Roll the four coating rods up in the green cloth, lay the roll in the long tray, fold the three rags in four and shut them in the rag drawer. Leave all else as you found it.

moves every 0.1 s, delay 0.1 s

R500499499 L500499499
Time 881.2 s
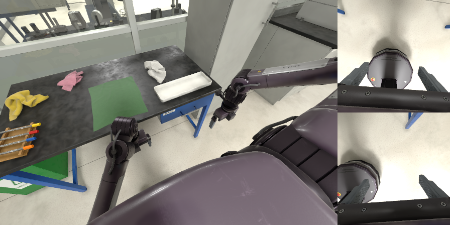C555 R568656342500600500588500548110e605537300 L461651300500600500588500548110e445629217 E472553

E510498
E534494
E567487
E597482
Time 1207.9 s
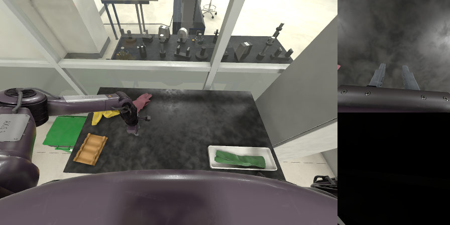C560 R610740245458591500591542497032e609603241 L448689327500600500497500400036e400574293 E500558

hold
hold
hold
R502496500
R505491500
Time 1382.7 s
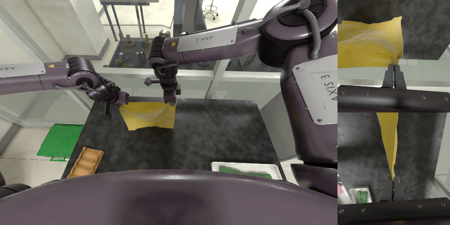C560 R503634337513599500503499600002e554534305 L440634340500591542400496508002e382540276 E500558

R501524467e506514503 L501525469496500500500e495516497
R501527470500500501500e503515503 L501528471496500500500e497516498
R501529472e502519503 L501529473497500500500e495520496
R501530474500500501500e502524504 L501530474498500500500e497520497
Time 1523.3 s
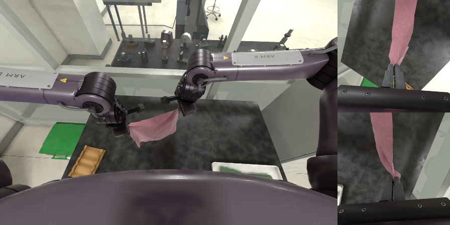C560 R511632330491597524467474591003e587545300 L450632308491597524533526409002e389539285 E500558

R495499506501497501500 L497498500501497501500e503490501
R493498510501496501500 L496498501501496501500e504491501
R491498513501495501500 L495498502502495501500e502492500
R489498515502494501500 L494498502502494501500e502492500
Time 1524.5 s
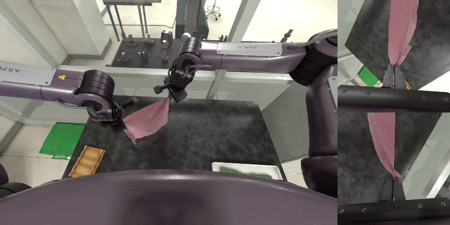C560 R499630348482595527448467579003e579545303 L442630311482595527551533421002e391532284 E500558

R495497507501497501500 L497498500
R498498503501498500500 L499499500500498500500
R499499501501499500500 L500499499
hold
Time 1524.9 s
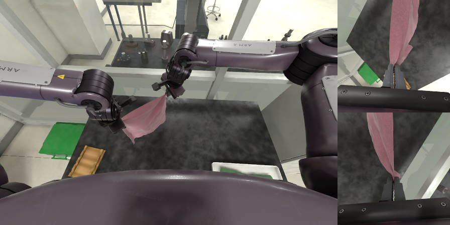C560 R496629351480594528445466576003e576545304 L441630311480594527555534424002e391532283 E500558

hold
R502499498
hold
hold
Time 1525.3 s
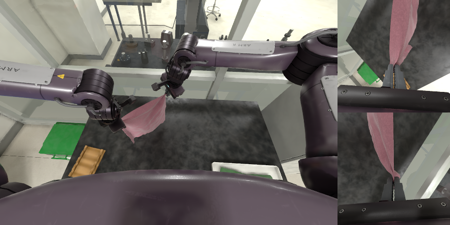C560 R496630352480594528444466576003e576545304 L441629311480594527555534424002e391532283 E500558

hold
hold
hold
hold
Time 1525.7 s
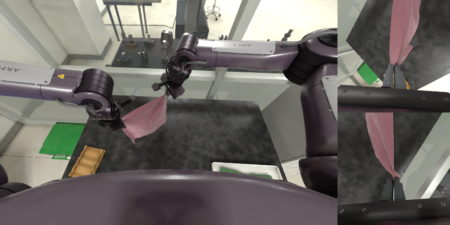C560 R496629352480594528445466576003e576545304 L441629311480594527555534424002e391532283 E500558

hold
hold
hold
hold
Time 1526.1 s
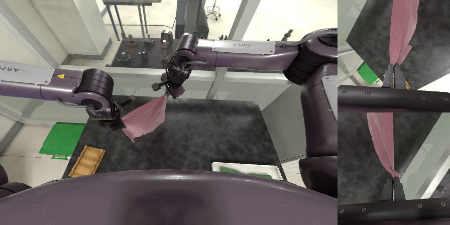C560 R496629352480594528445466576003e576545304 L441629311480594527555534424002e391532283 E500558

R501501499 L501502499
R501503499 L501507498
R501507499 L500513498
R501510499 L500518499
R501512498 L501521499501500500500
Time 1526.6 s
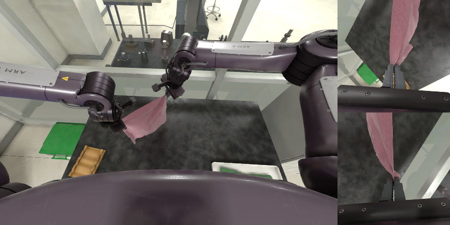C560 R496632352480594528444466576003e576547305 L441634311480594527555534424002e391535285 E500558

R502512498 L501521498e507510509
R502510498 L501518497
R502507498 L502512497
R504505495 L503508494
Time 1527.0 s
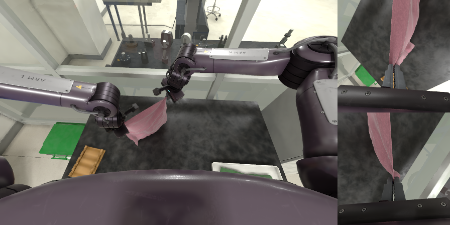C560 R496637351480594528445466576003e576549304 L441642311480594528555534424002e393538288 E500558

R507503492 L505504491
R510502487 L509502487
R513501483 L513501483
R516501480 L515501479
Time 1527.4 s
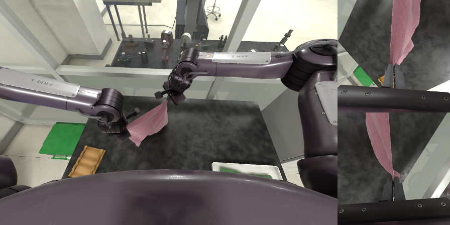C560 R499639347480594528444465576003e581550303 L444645307480594528555534424002e398540292 E500558

R517501478e516496493 L517501477
R517501477e516497491 L516501477e528502517
R516500478 L515501478e530496516
R515501480499500500500 L515502479499500500500e530493514
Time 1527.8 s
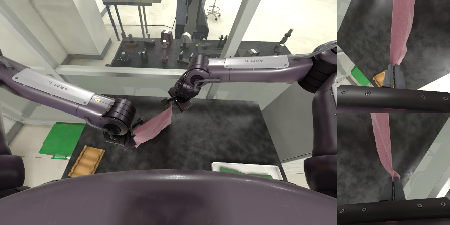C560 R506639338480594528445465576003e589549299 L450645298480594528555535424002e409540299 E500558

R514502481498500499500 L514502480498500499500e526498510
R513502481498500498500 L513502481e521502509
R512502481498500498500 L512502481498499499500e522500507
R512501481 L512502481498499499500e524495507
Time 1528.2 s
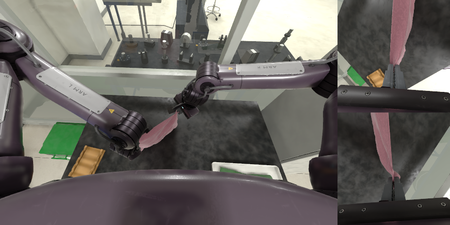C560 R512641330481595526444468577003e593550297 L456647290481595526556532423002e421540304 E500558

R513501481498500499500 L513502481498500499500e523497506
R513502482498500498500 L513503481498500498500
R512504483498500498500 L512504482498500498500
R511505484497500498500 L510505483497500498500
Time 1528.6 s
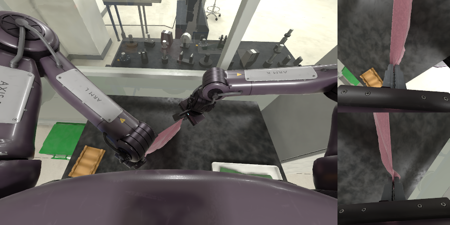C560 R517641323483596524444471577003e597549294 L461648283483596524557529423002e428540306 E500558

R510508484496500497500 L510508483496500498500
R510512485496500497500 L509512484496500497500
R510514485497500497500 L509515485496500497500
R509515485497500497500 L509516486497500497500
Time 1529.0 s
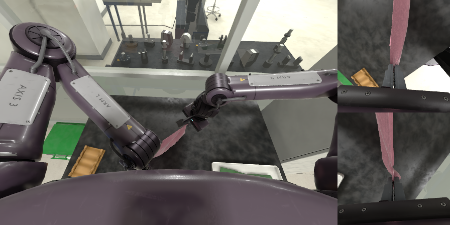C560 R522645317486597518443477579003e599551293 L466652276486597519557523421002e433546307 E500558

R509516486496500497500 L509516485497500497500e500520502
R509516486496500497500 L509515486496500497500e495520499
R509515486496500497500 L508515486495500497500
R509515487496500497500 L507516486495499497500
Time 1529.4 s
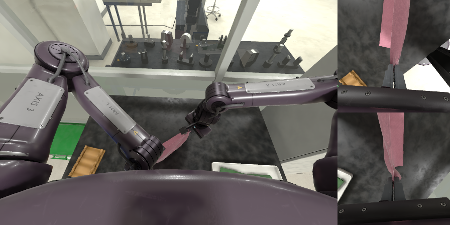C560 R526653311491599513442484580003e599554293 L471659270490599513558516420002e434555308 E500558

R508516487495500497500 L508516486495499497500
R508517487495500496500e494505505 L508516487495500496500e486519496
R507516488495500496500 L507516488495500496500e479525493
R506516489495500496500 L506517489495500496500e475527491
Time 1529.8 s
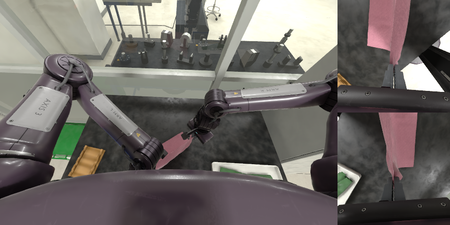C560 R530660305496600506441493581003e598557293 L474666265495600506559507420002e432563307 E500558

R506517490494500495500 L506517490494500495500e471525488
R506516492494500495500 L505515491494500495500e471521487
R504514492495500496500 L504513492495500496500e478515490
R503510494497500498500 L503509494496500497500
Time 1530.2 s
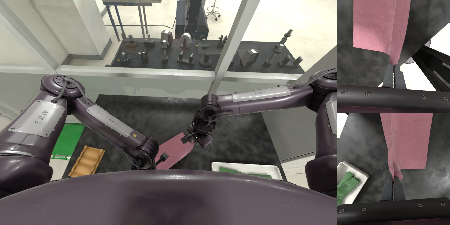C560 R533668301502600497441504581003e594561296 L478674261502600497559497419002e421574302 E500558

R502506496498500499500 L501506496
R502502498499500499500 L501502498499500499500
L500500499
hold
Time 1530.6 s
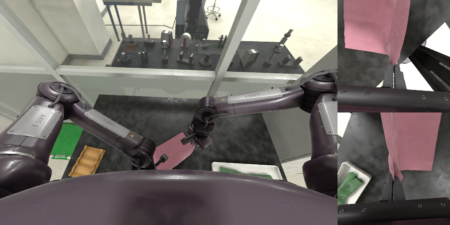C560 R534671300505600493441508580003e593563297 L479677259505600493559492420002e418577300 E500558

hold
hold
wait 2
R499501500 L499501499499500500500
R498503501499500499500 L499503501498500499500
